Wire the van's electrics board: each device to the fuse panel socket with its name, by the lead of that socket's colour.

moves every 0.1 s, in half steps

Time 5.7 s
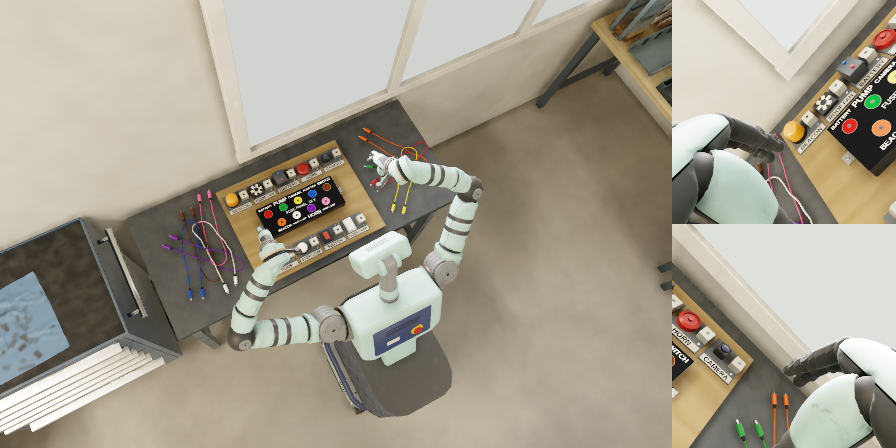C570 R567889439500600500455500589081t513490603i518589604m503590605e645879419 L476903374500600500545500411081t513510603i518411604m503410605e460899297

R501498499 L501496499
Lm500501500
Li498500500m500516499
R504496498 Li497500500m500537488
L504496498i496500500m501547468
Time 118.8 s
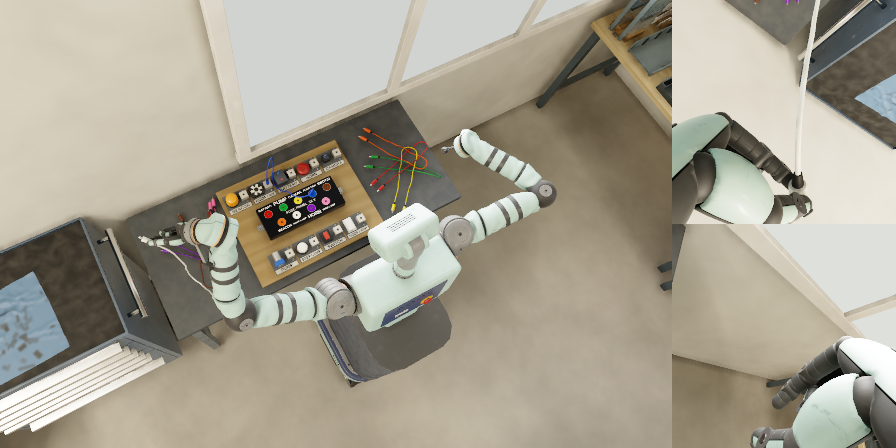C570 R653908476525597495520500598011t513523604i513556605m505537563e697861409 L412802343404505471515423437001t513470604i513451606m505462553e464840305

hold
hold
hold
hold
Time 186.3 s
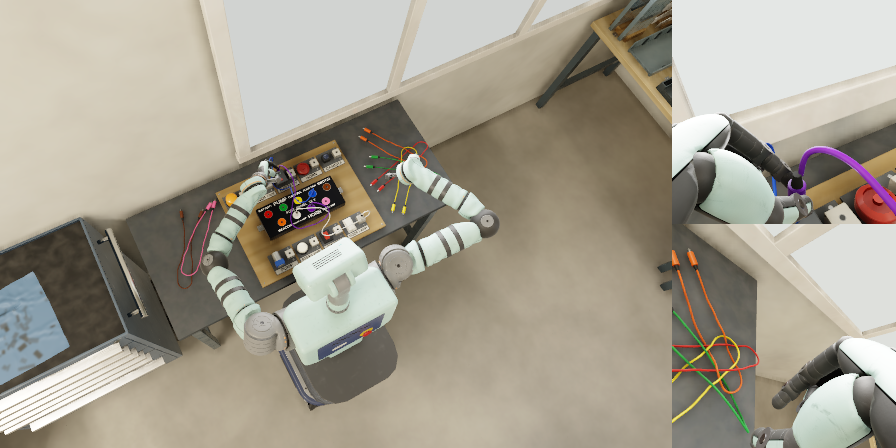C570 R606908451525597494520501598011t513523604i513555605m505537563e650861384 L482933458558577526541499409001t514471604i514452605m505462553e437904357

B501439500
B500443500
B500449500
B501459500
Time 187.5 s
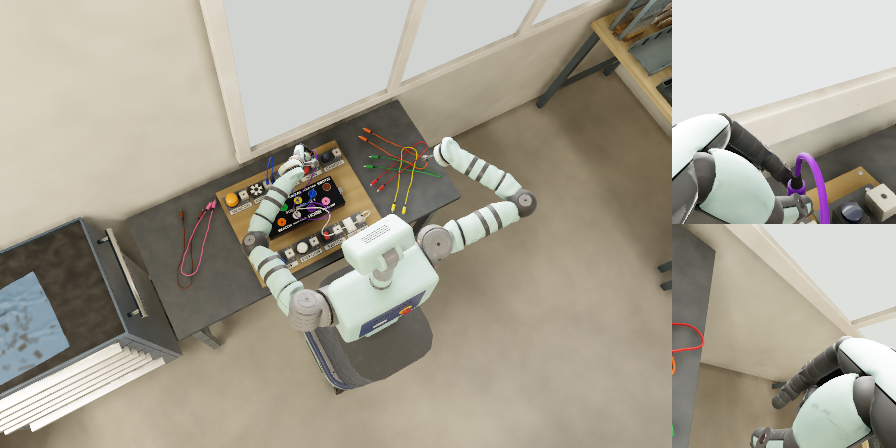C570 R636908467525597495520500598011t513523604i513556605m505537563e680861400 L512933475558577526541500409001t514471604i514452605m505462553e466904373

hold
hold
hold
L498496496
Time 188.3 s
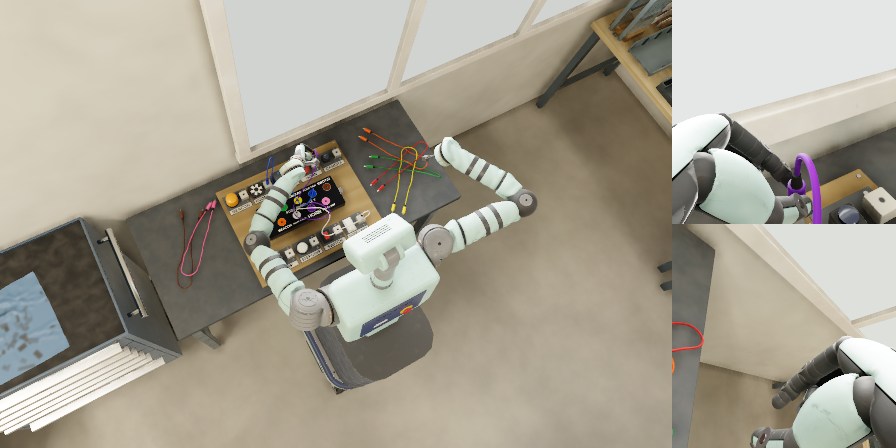C570 R636908467525597494520500598011t513523604i513556605m505537563e680861400 L512934476560575528542500409001t514471604i514452605m505462553e467905374

L505522513505496488500
L503526508504496493500
L502520504503498497500
L501510499
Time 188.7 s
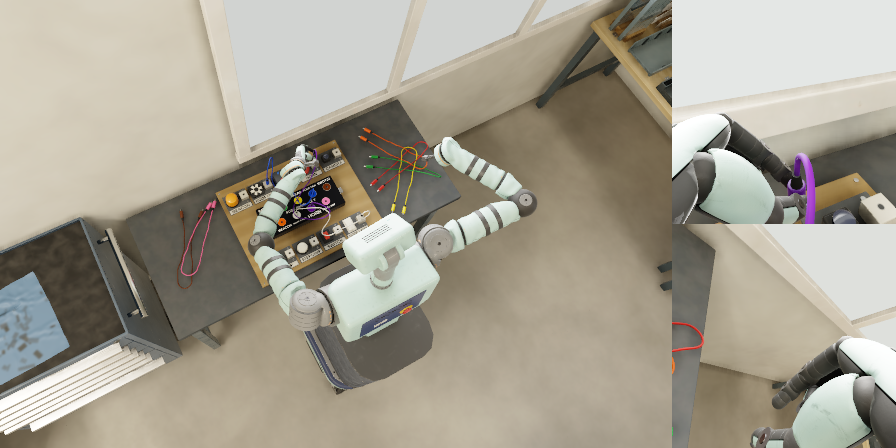C570 R636908467525597495520500598011t513523604i513556605m505537563e680861400 L513939479563571531545499411001t514471604i514452605m505462553e470909374

L501504496
hold
hold
L500508497499500501500
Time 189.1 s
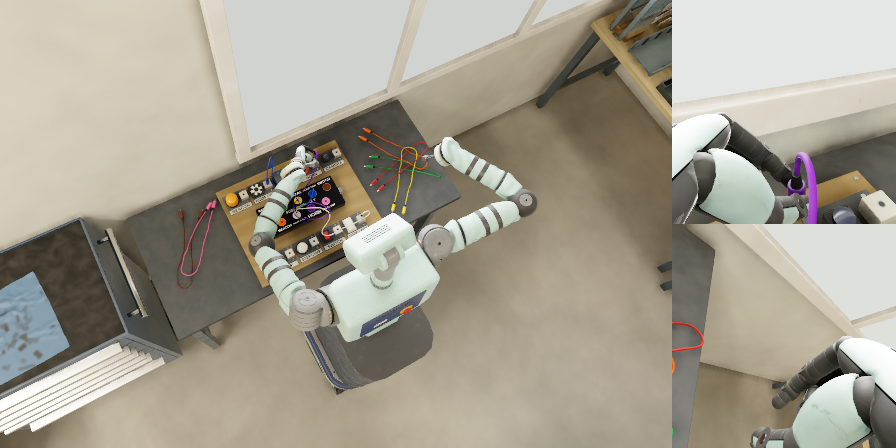C570 R636908467525597495520500598011t513523604i513555605m505537563e680861400 L514940479563571531545500410001t514471604i514452605m505462553e470910374

L500520497499500504500
L500530497497500506500
L498534496497500506500
L500526497
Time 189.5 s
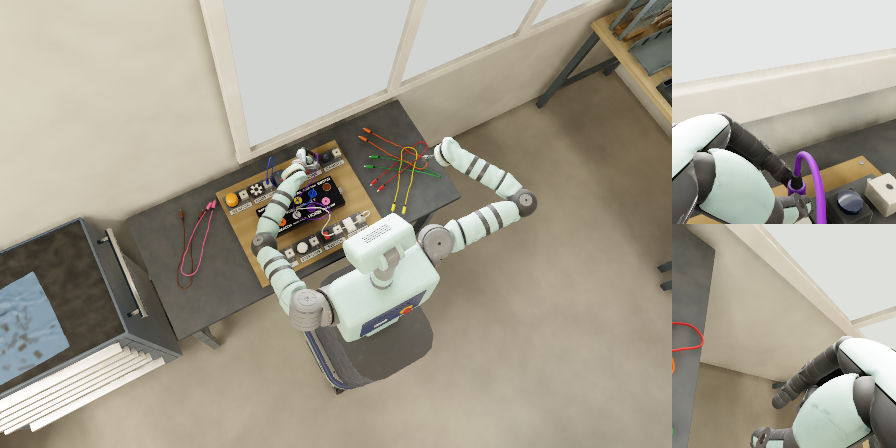C570 R636908467525597495520500598011t513523604i513556605m505537563e680861400 L514947479561574530544500410001t514471604i514452605m505462553e473912374

L500516497499500501500
L498510496
L498508496
L500506497
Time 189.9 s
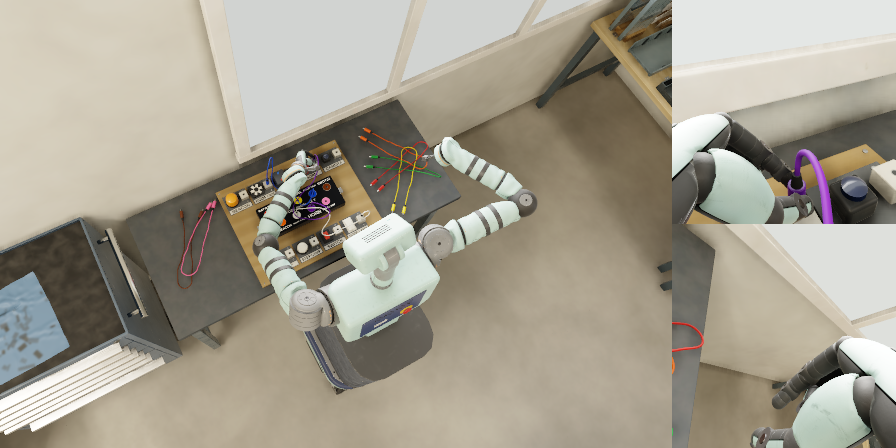C570 R636908467525597495520500598011t513523604i513555605m505537563e680861400 L513951479560574529544499410001t514471604i514452605m505462553e474913374

L500506497
hold
hold
hold
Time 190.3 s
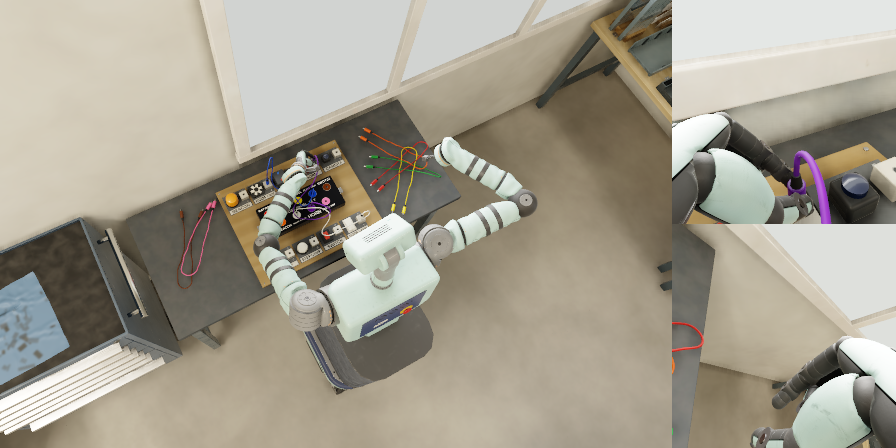C570 R636908467525597495520500598011t513523604i513556605m505537563e680861400 L513951479560574529544500410001t514471604i514452605m505462553e474913374

hold
L501502496
L501506496
L500508497
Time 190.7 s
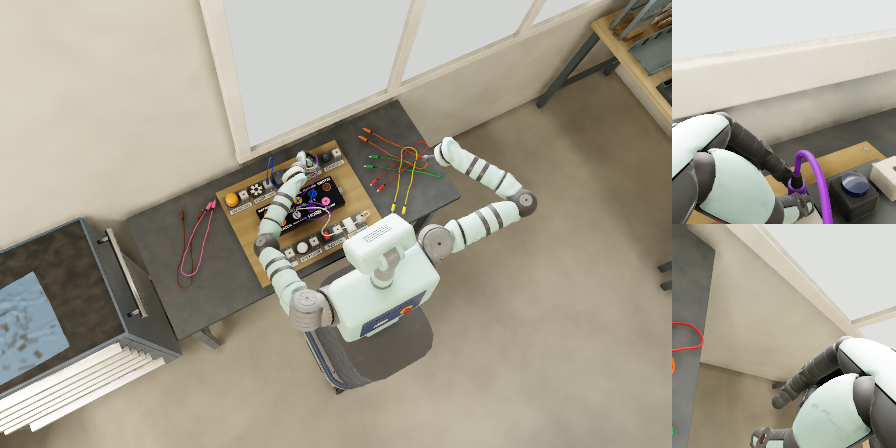C570 R636908467525597495520500598011t513523604i513555605m505537563e680861400 L514952479560574530544500410001t514471604i514451605m505462553e474914374

L500512497
L500514494
L500516494
L498520496
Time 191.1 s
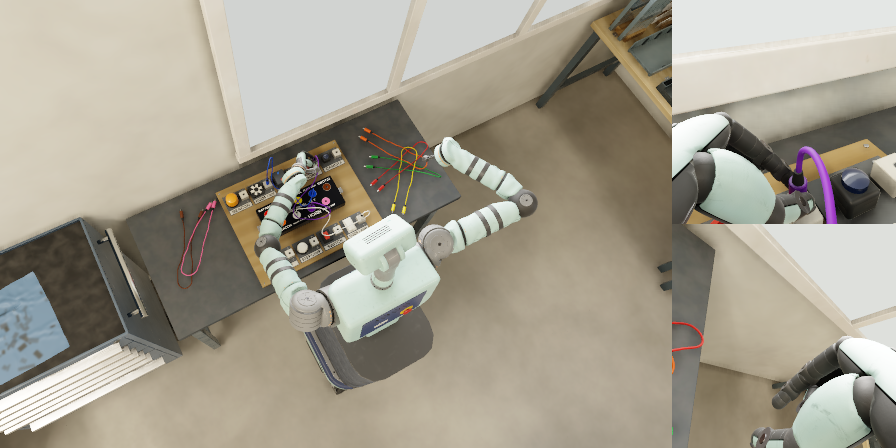C570 R636908467525597495520500598011t513523604i513555605m505537563e679861400 L514953479560574530544500410001t516470604i514451605m505462553e475914374

L500520494
L501518496
hold
L500514494t498480492i503522490
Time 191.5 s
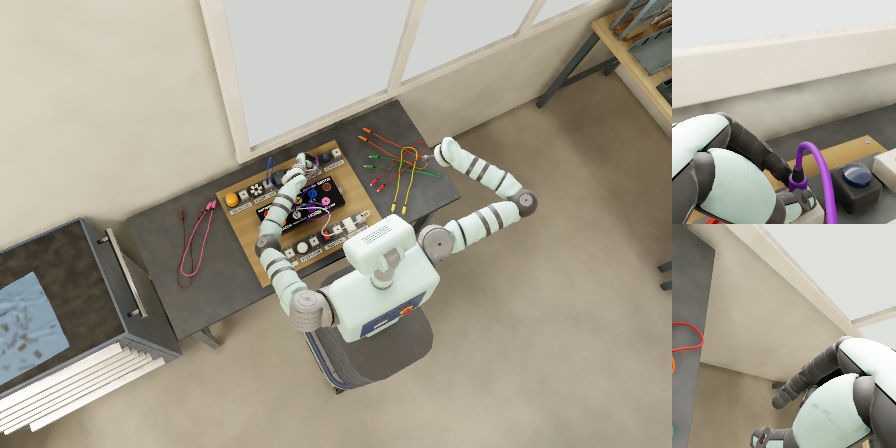C570 R636908467525597495520500598011t513523604i513555605m505537563e679861400 L513955478560574530544500410000t518469603i514450605m505462553e475915374

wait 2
L500514497
L500516497
hold
L501518496
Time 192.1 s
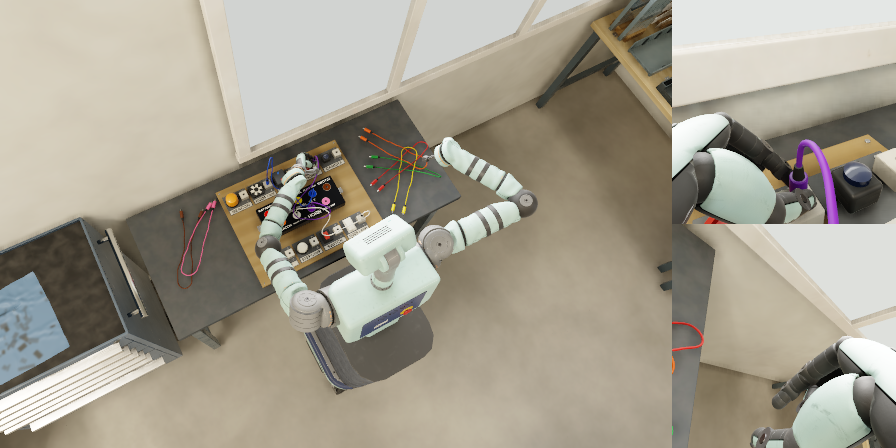C570 R636908467525597495520500598011t513523604i513555605m505537563e679861400 L513955478561574530544500410000t518469604i515450605m505462553e475915374

hold
L500512497
L501504496
L501498496
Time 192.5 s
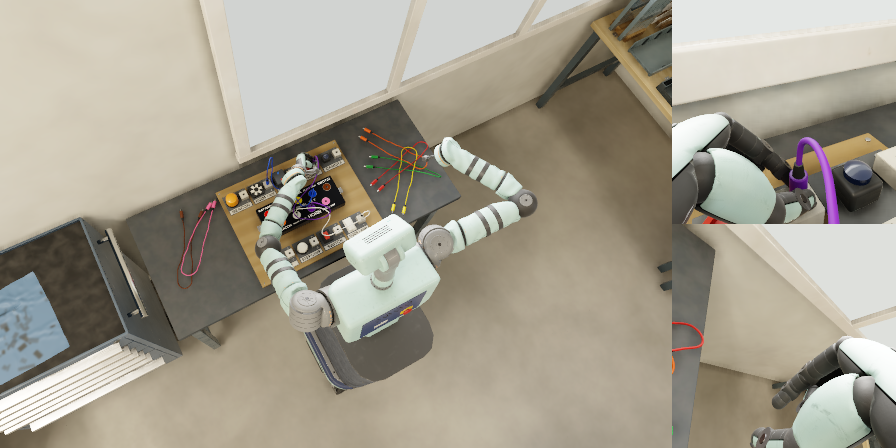C570 R636908467525597495520500598011t513523604i513555605m505537563e679861400 L513955478560574530544500410000t518469604i515450605m505462553e475915374

L501494496
L501490496
hold
hold
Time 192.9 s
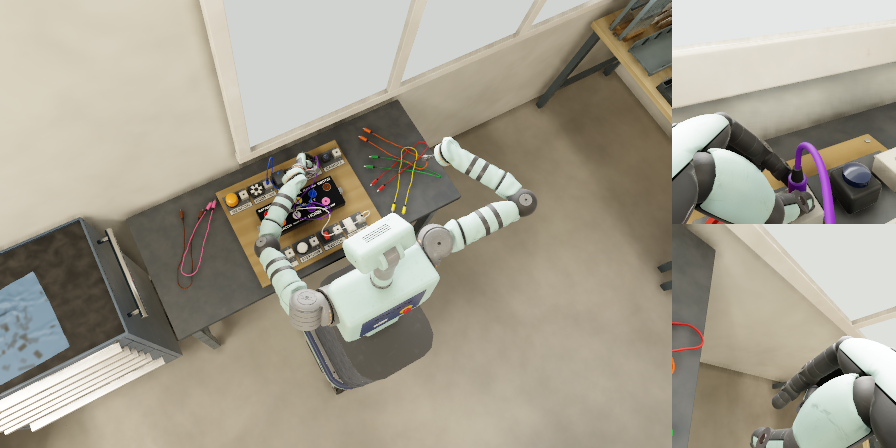C570 R636908468525597494520500598011t513523604i513555605m505537563e680861400 L514955478560574529544499410001t516469604i514450605m505462553e475915374

hold
Lt500490497i501512496
Lt500501500i500501500
Li500499500
Lt500502500
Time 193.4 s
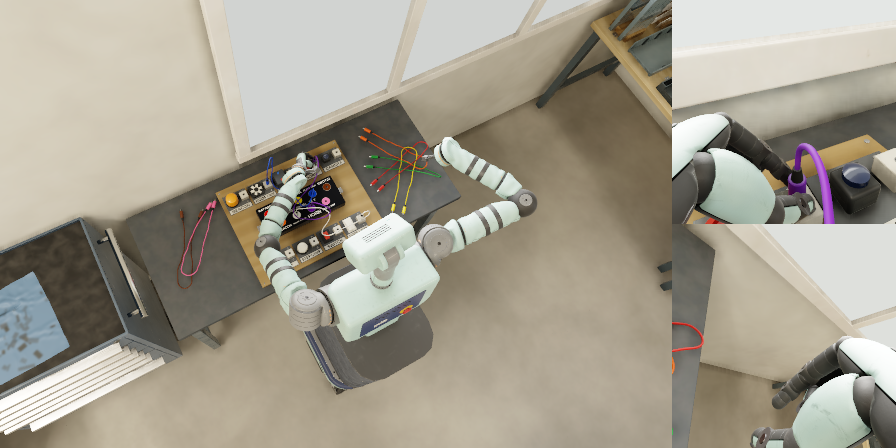C570 R636908467525597495520500598011t513523604i513555605m505537563e680861400 L514954478560574529544499410004t515471604i514447606m505462553e475915374

Lt500502500i500499500
Lt500503500i500498500
Lt500503500i500497499
hold
Lt499502500m500501503
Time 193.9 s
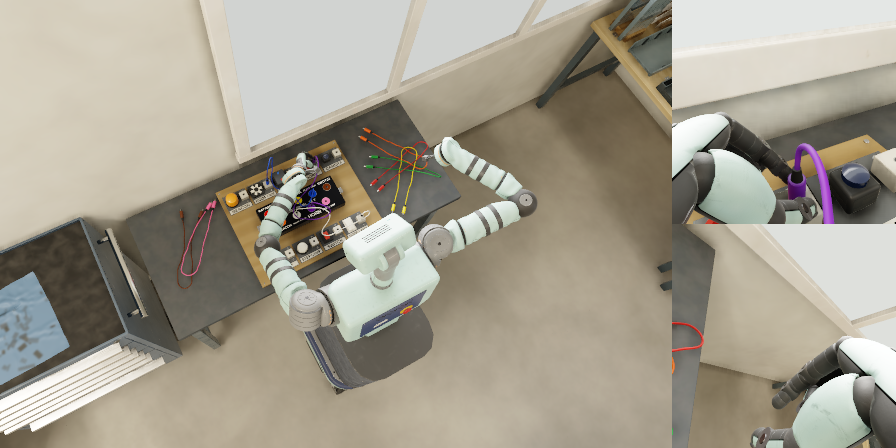C570 R636908467525597495520500598011t513523604i513556605m505537563e680861400 L514954478560574529544499410008t515474604i514445605m505462553e475915374

Lt499502500m500501506
L494486495t498502500i499500500m500501506
L485470489m500500505
L478444485501498501500m500500504e469474493
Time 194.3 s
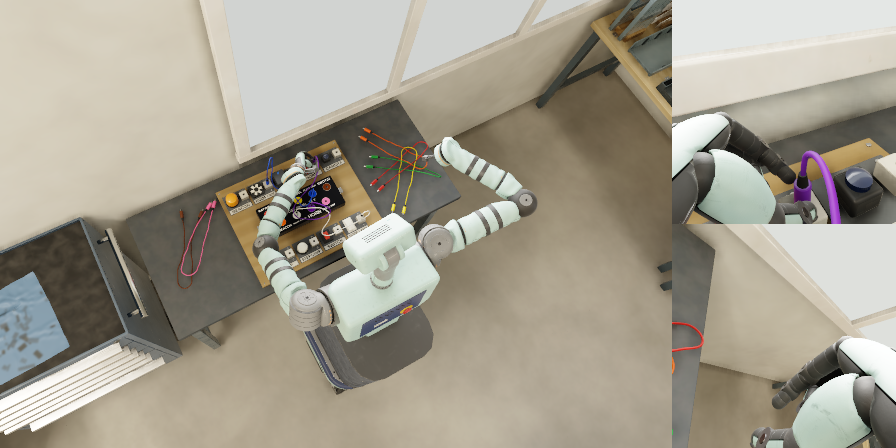C570 R636908467525597494520500598011t513523604i513556605m505537563e680861400 L512951478560574529544499410010t514476604i513444605m505464559e473914373

L477414484499496504500m500500502e463458496
L475404474496494507500m500500502e459454492
L468410455493492510500
L459428435491488513500
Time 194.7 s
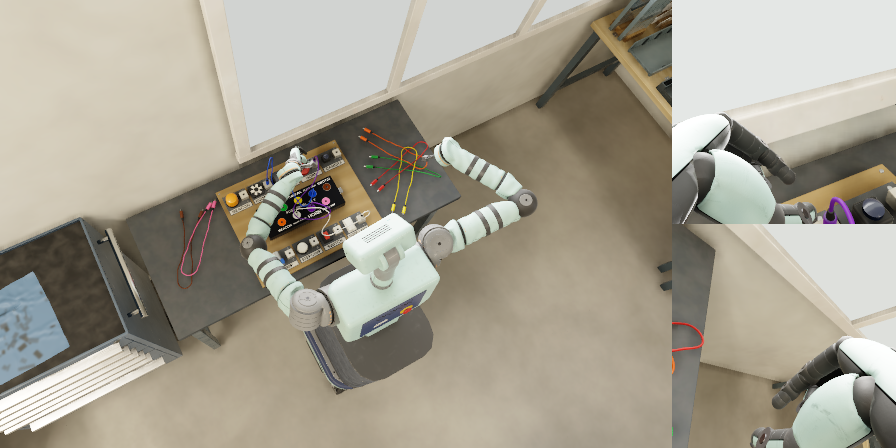C570 R636908467525597494520500598011t513523604i513556605m505537563e680861400 L506933472554578531549500413010t513476604i513444605m505464562e462905370

L447452419489486515500
L440468411488486516500
L438478408488488516500
L438482408488488516500
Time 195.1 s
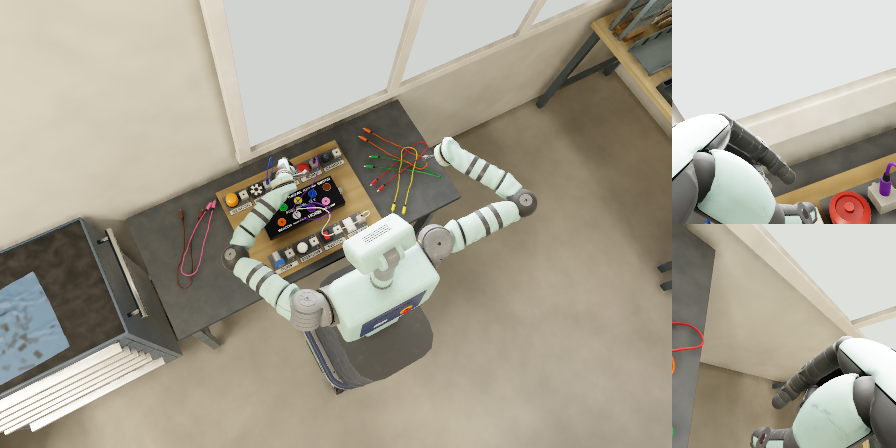C570 R636908467525597495520500598011t513523604i513556605m505537563e680861400 L495926456543585530557500418010t513476604i513444605m505464562e449899358

L436482407485486516500
L438482408485486516500
L439482407485486513500e461452435
L438484408485486513500
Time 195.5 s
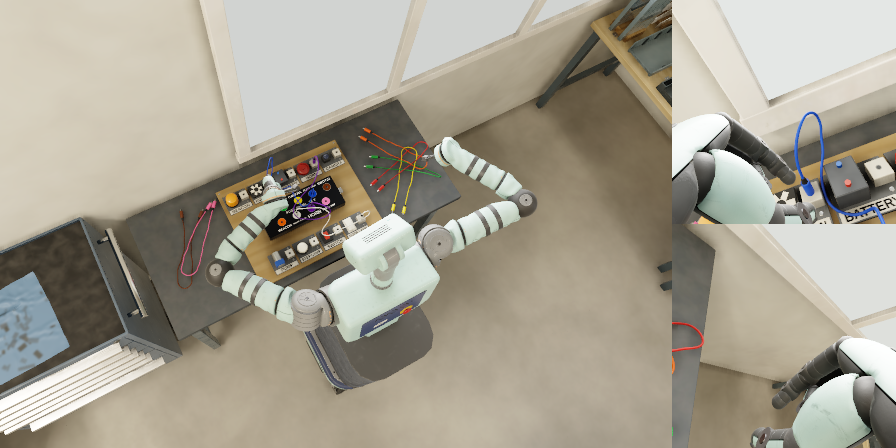C570 R636908467525597494520500598011t513523604i513556605m505537563e680861400 L479922434527593525567501425010t513476604i513444605m505464562e439890344

L436484407484486515500
L436482407484486515500
L438482408484486512500
L438482408484484512500
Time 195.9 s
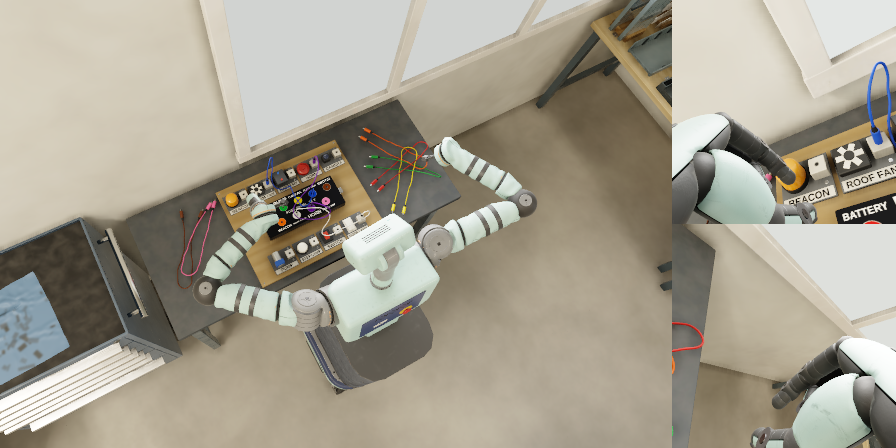C570 R636908467525597495520500598011t513523604i513556605m505537563e680861400 L464918414515597517574501433010t513476604i513444605m505464562e434880327

L436482410484484512500
L436484410482486511500
L436484410482486511500
L436484410481486512500
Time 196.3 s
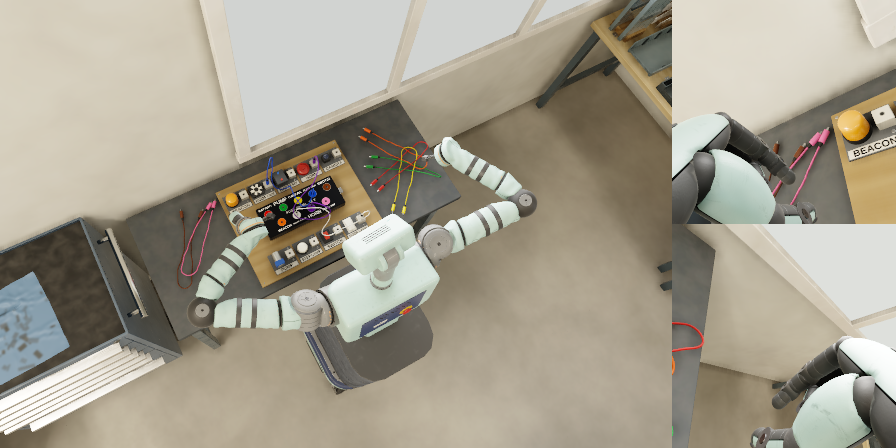C570 R636908467525597495520500598011t513523604i513556605m505537563e680861400 L450915394504600507581501442010t513476604i513444605m505464562e434870309

L436482410481486512500
L436482410482484511500
L436484410482484508500
L436484410482486508500
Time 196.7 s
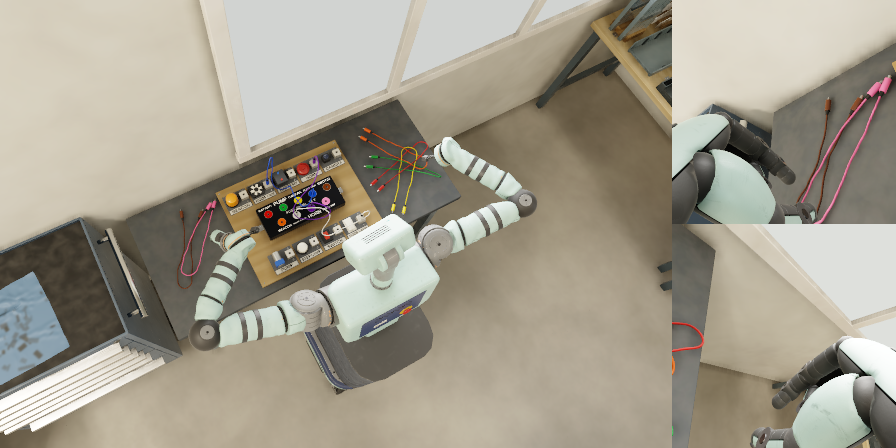C570 R636908467525597495520500598011t513523604i513555605m505537563e679861400 L435912374496600494587500451010t513476604i513444605m505464562e440860292

L436484410481486509500
L439484412481486509500
L444484419483486506500
L454486434487490505500
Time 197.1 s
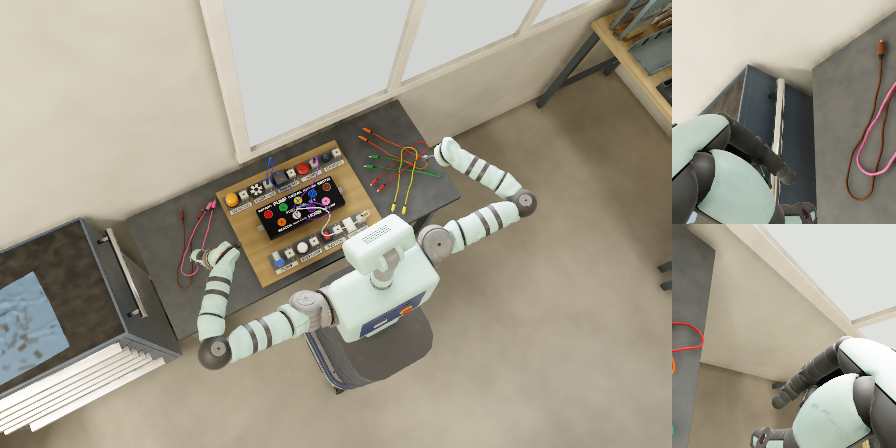C570 R636908467525597495520500598011t513523604i513556605m505537563e679861400 L421909355492598480592500461010t513476604i513444605m505464562e449852280

L468490455492494503500
L482494473496496504500
L492496488
L498496496500500500500
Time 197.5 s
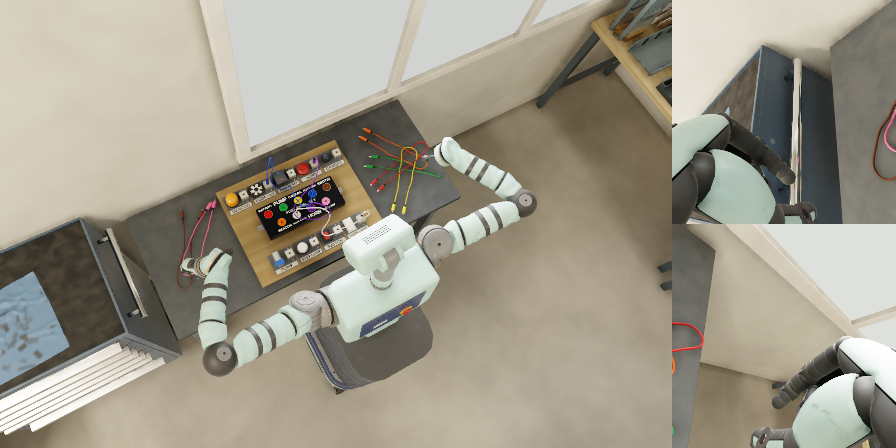C570 R636908467525597495520500598011t513523604i513556605m505537563e679861400 L416908348490597476593501463010t513476604i513444605m505464562e452849277

hold
hold
B500502500
B500508500
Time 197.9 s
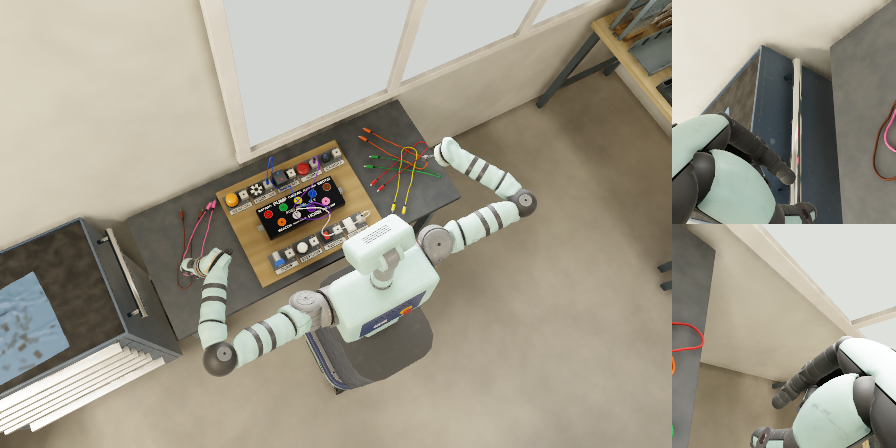C570 R636908467525597495520500598011t513523604i513556605m505537563e679861400 L416907348490597476593500463010t513476604i513444605m505464562e452849276

B500518500
B500527500
B500536500
B500544500
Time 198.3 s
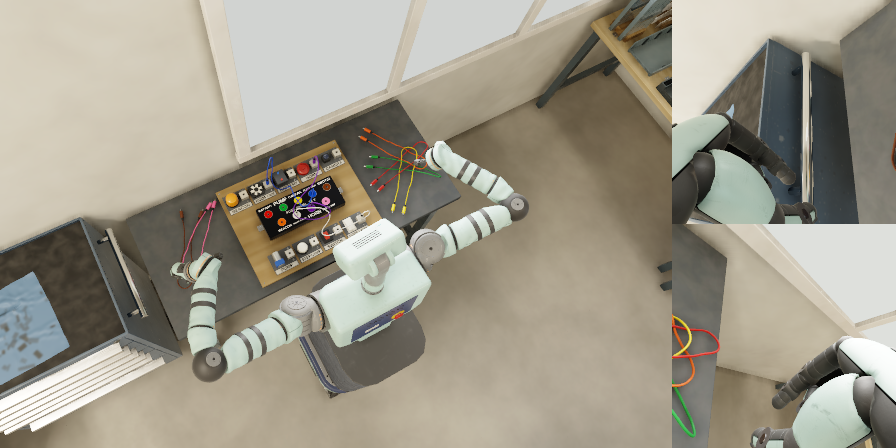C570 R626908462525597494520501598011t513523604i513556605m505537563e669861395 L407907343490597476593501463010t513476604i513444605m505464562e442849271

B500551500
B499556500
L501498499 B499561500
B500564501
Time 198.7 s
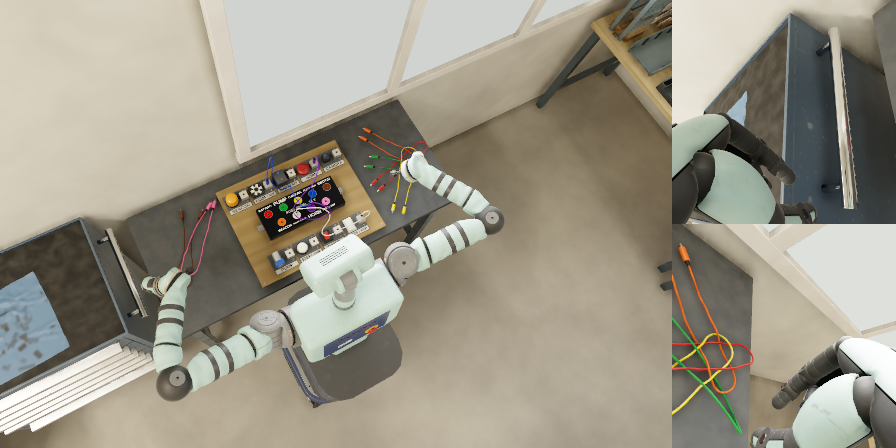C570 R607908452525597494520500598011t513523604i513556605m505537563e648861383 L388908332490597476593500463010t513476604i513444605m505464562e420849259

B500566501
B500568500
B500567500
L500498497 B499565500
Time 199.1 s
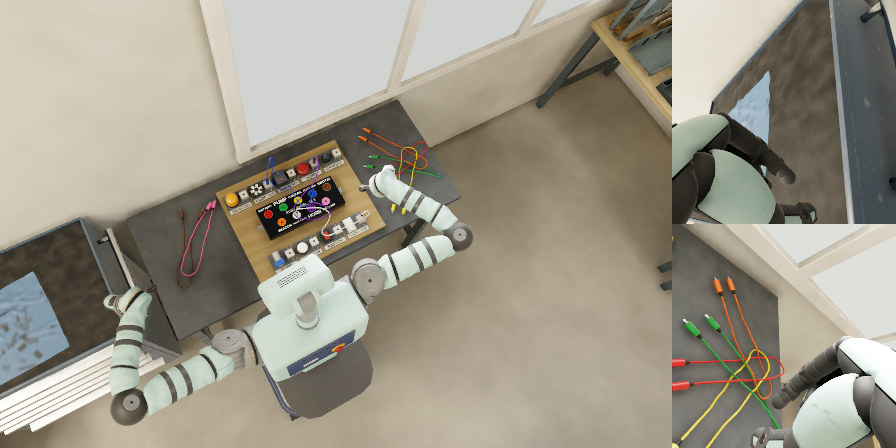C570 R577908435525597495520500598011t513523604i513555605m505537563e622861369 L358908316490597476593500463010t513476604i513444605m505464562e394849245

B499562500
B500558500
B500552501
B500545501
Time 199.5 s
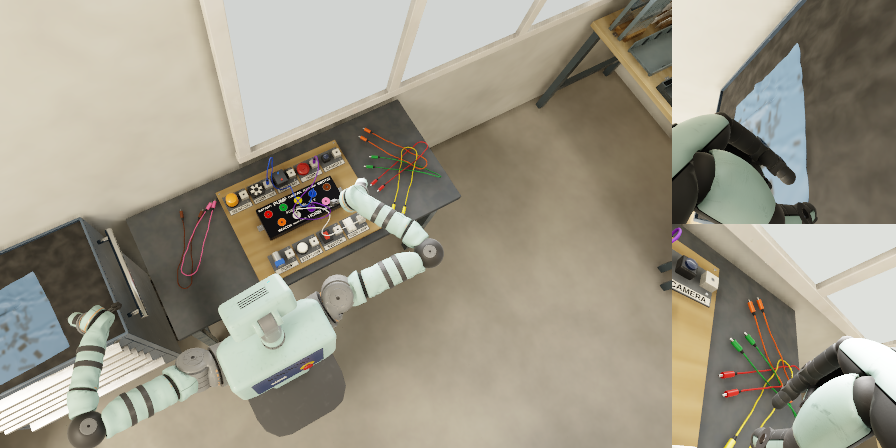C570 R557907424525597495520500598011t513523604i513555605m505537563e599861356 L338908304490597476593500463010t513476604i513444605m505464562e372849232

B500537500
B500530500
B500521500
B500511500
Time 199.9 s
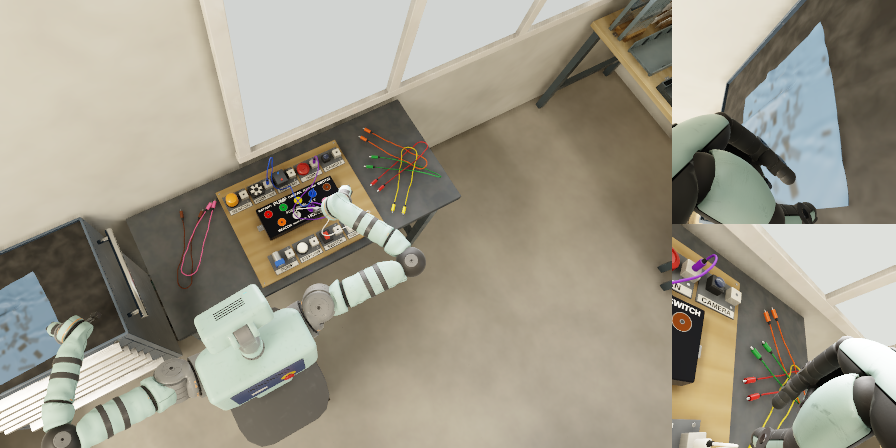C570 R543907416525597495520500598011t513523604i513555605m505537563e587861350 L324908297491597476593500463010t513476604i513444605m505464562e360849225

hold
hold
hold
hold
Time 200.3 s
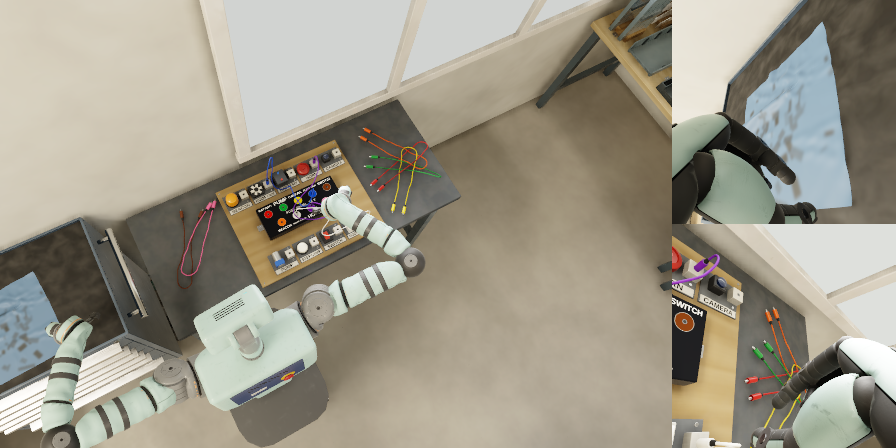C570 R543908416525597494520501598011t513523604i513556605m505537563e586861349 L323907297490597476593500463010t513476604i513444605m505464562e359849225

hold
hold
R496496499
R487500502500500506500
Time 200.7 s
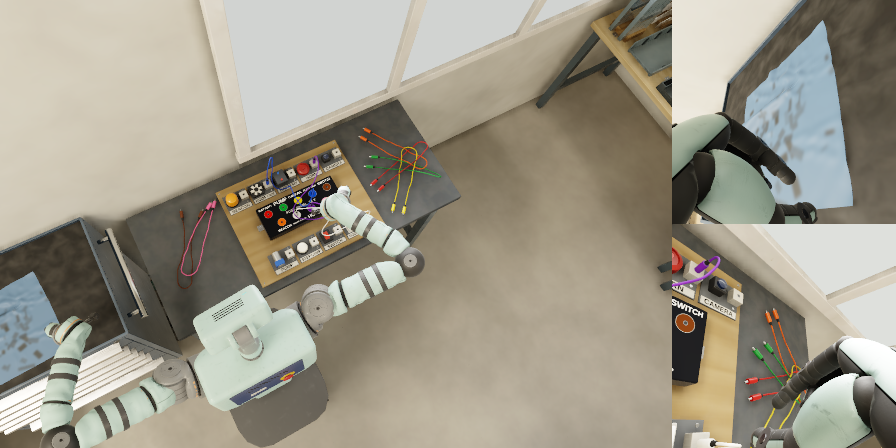C570 R542908416525597495520500598011t513523604i513556605m505537563e586861350 L323908296490597476593500464010t513476604i513444605m505464562e359849225

R473502506498498514500
R454502509497496521500
R433500512497496530500
R413500510495498538500
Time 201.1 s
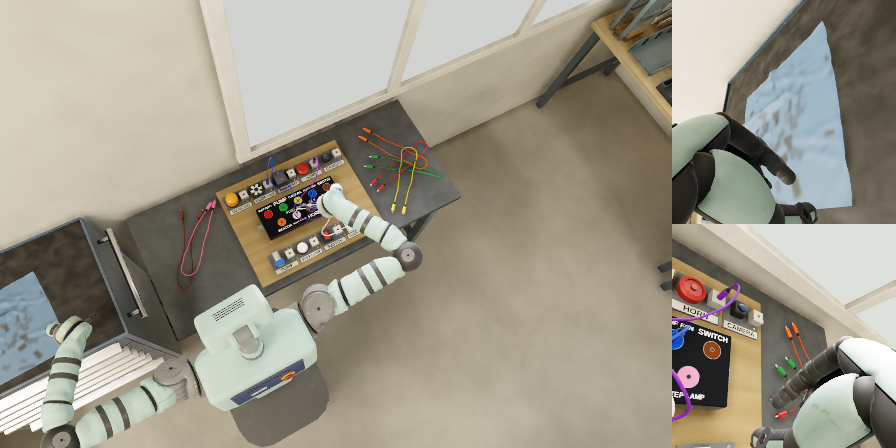C570 R531909418510599493517505598011t513523604i513556605m505537563e583859354 L323908296490597476593500463010t513476604i513444605m505464562e359849225

R393500508490500547500
R371498502486502557500
R351490494479506568500
R334480487468512577500e455494556
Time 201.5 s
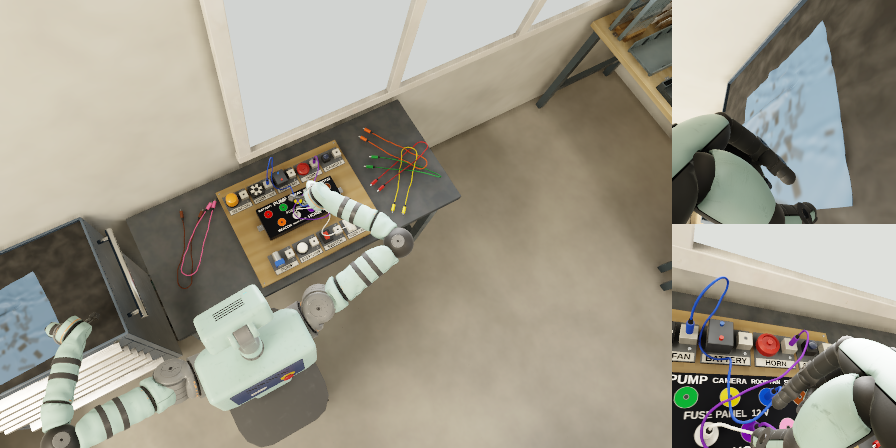C570 R501908419469593482513523596011t513523604i513556605m505537563e575855364 L323908296490597476593500463010t513476604i513444605m505464562e359849225

R319464482459518587500e449502559
R309446478448524593500
R308424480434532599500
R318408486419538602500
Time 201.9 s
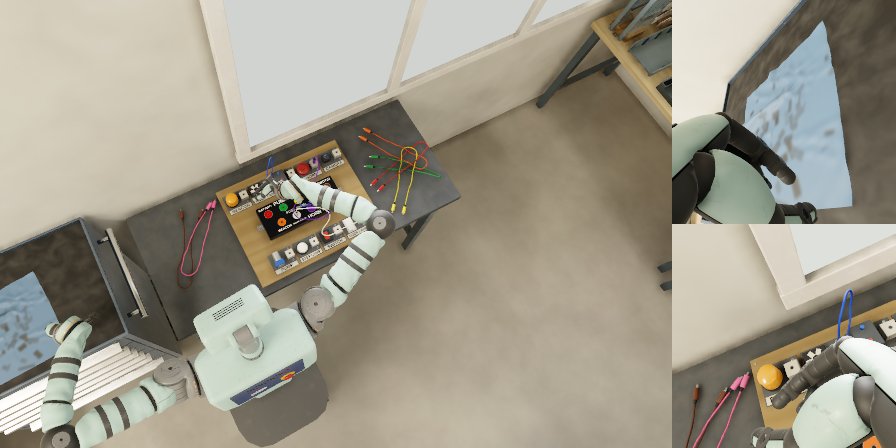C570 R458896415415542467500563578011t513523604i513556605m505537563e562856378 L323908296490597476593500463010t513476604i513444605m505464562e359849225

R334398498406544601500e421528558
R358400520393548597500e416536554
R383414542380550596500e413548551
R412442564371552591500e413562542
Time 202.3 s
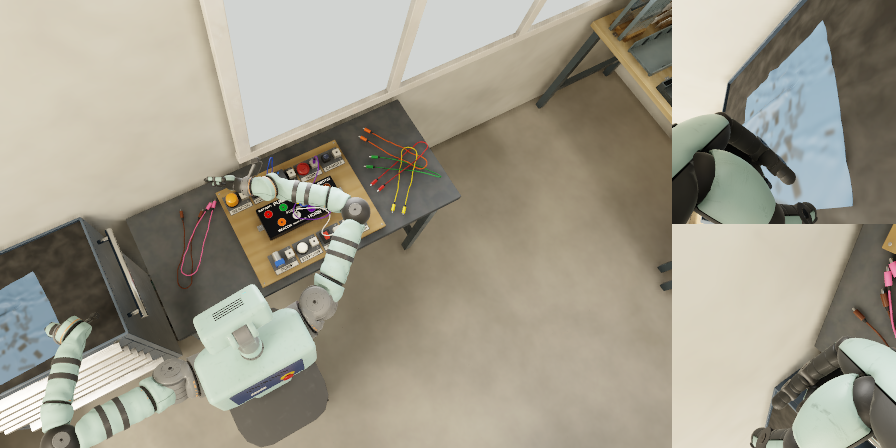C570 R425873421410456503458589518011t513523604i513556605m505537563e543863390 L323908296490597476593500463010t513476604i513444605m505464562e359849225

R436474580367554584500e412568534
R452500583372556581500e406570526
R463518574386556575500e404564516
R472542558394556566500e405562506
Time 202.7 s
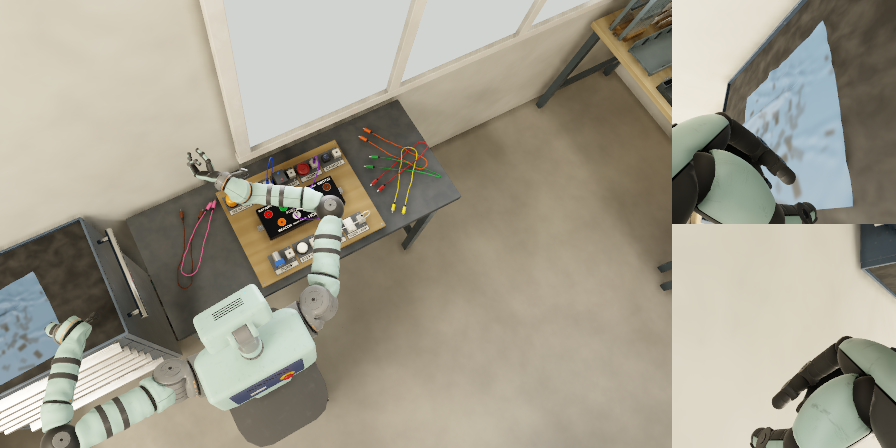C570 R414871441460456580411541479011t513523604i513556605m505537563e524877396 L323908296490597476593500463010t513476604i513444605m505464562e359849225

R479566538399554557500e408560497
R485586516407554548500e415556490
R490596496414552538500e420552484
R493600478422546529500e428548481
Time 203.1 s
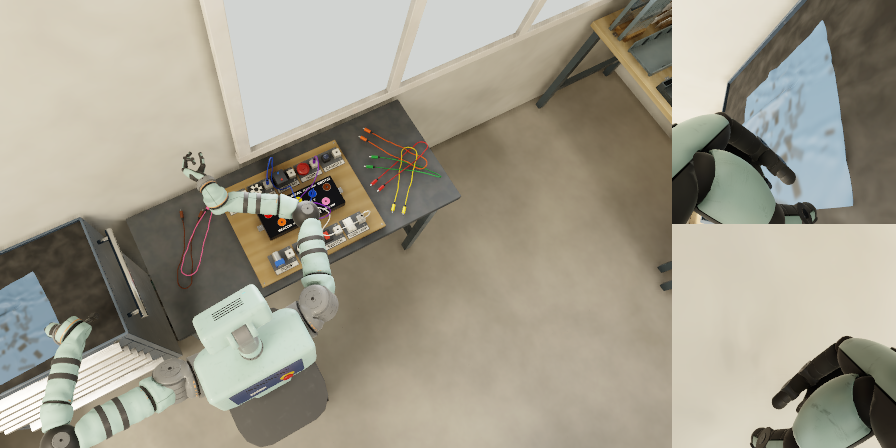C570 R412891447505516599400497505011t513523604i513556605m505537563e506889395 L323908296490597476593500463010t513476604i513444605m505464562e359849225

R496594466432542522500e438542479
R498584458441538514500e445536477
R498570455451530507500e454528477
R498556458462522503500e464522481
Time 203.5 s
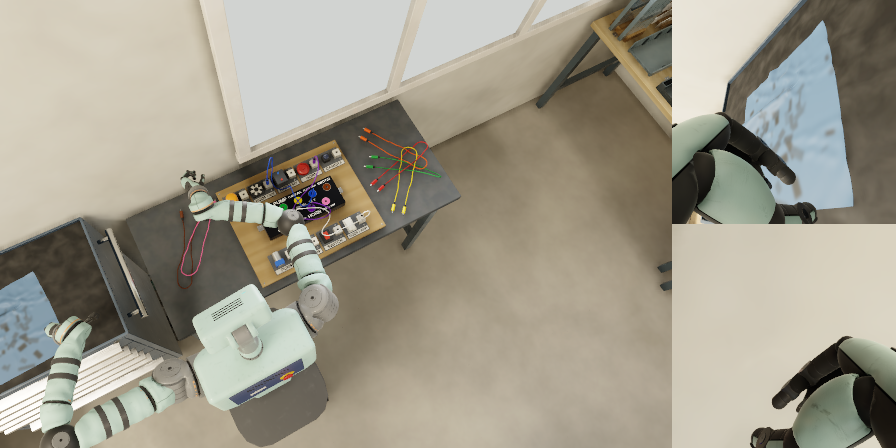C570 R411912438526559577407495535011t513523604i513556605m505537563e494897390 L323908296490597476593500463010t513476604i513444605m505464562e359849225

R500540465472518501500
R502524474480512501500
R504512487489506501500
hold
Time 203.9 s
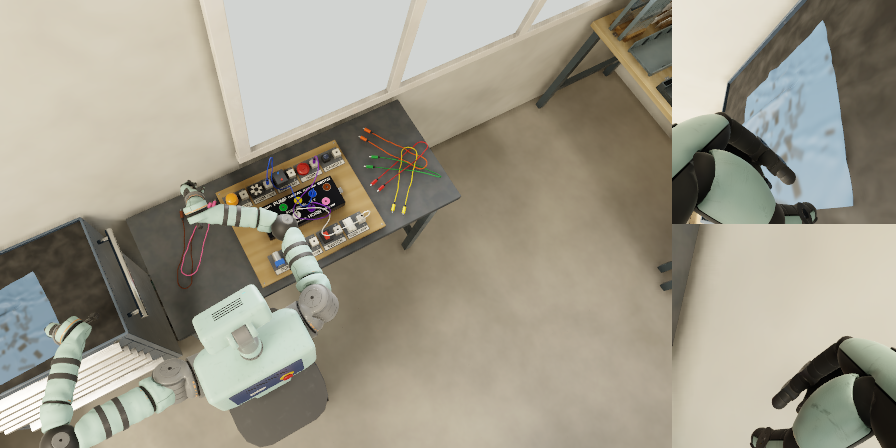C570 R410920432532570563410500545011t513523604i513556605m505537563e490900388 L323908296490597476593500463010t513476604i513444605m505464562e359849225

hold
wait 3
R506496500
hold
hold
